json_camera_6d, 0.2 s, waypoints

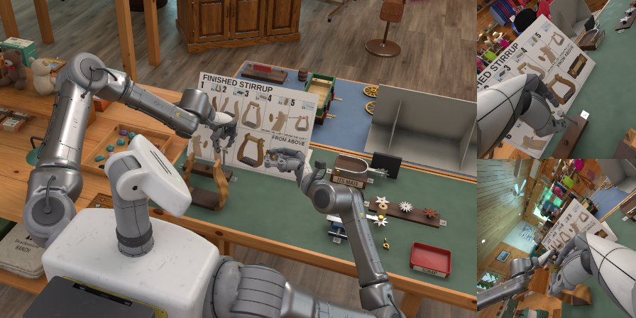R 79 -11 1453, -94 -24 25, 33 -44 83, 9, tips 17 34 122, 18 70 124, 7 48 68, -11 47 60. L -47 -41 1716, -3 78 63, -73 41 -54, 17, tips 15 -27 134, 17 -73 135, 7 -47 80, -11 -43 71. Base. Camera 1183, 3 -78 -63
{"right": {"position": [0.079, -0.011, 1.453], "rotation": [0.090, -0.866, -0.492, 0.332, -0.440, 0.834], "gripper": 0.009, "thumb": [0.017, 0.034, 0.122], "index": [0.018, 0.070, 0.124], "middle": [0.007, 0.048, 0.068], "ring": [-0.011, 0.047, 0.060]}, "left": {"position": [-0.047, -0.041, 1.716], "rotation": [0.682, 0.476, -0.555, -0.731, 0.413, -0.543], "gripper": 0.017, "thumb": [0.015, -0.027, 0.134], "index": [0.017, -0.073, 0.135], "middle": [0.007, -0.047, 0.080], "ring": [-0.011, -0.043, 0.071]}, "base": [0.000, 0.000, 0.000]}

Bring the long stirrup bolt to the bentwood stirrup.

{"right": {"position": [0.079, -0.011, 1.452], "rotation": [0.090, -0.866, -0.493, 0.332, -0.440, 0.834], "gripper": 0.000, "thumb": [0.016, 0.044, 0.119], "index": [0.020, 0.059, 0.119], "middle": [0.007, 0.048, 0.068], "ring": [-0.011, 0.047, 0.060]}, "left": {"position": [-0.047, -0.037, 1.719], "rotation": [0.682, 0.475, -0.556, -0.731, 0.415, -0.542], "gripper": 0.017, "thumb": [0.015, -0.027, 0.134], "index": [0.016, -0.073, 0.135], "middle": [0.007, -0.047, 0.081], "ring": [-0.011, -0.043, 0.072]}, "base": [0.000, 0.000, 0.000]}
